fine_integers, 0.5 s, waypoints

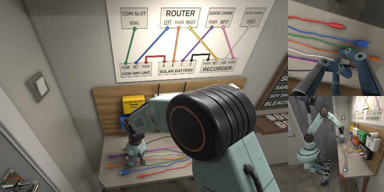R 438 187 791, -1 0 -100, 27 96 0, 31, tips 0 28 103, 16 9 146, -21 12 149. Base. Head -8 34. Camera 69 198 1428, 82 -11 -56, -13 -99 0
43834,18707,79120,-4243,-31065,26,3130,0,2828,10252,1640,907,14611,-2084,1176,14924,0,0,0,-1318,5947

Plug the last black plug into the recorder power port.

52570,23216,84316,2911,-31235,-873,2945,0,2830,10220,1679,917,14625,-1664,995,14628,-5,2,0,-1308,5968
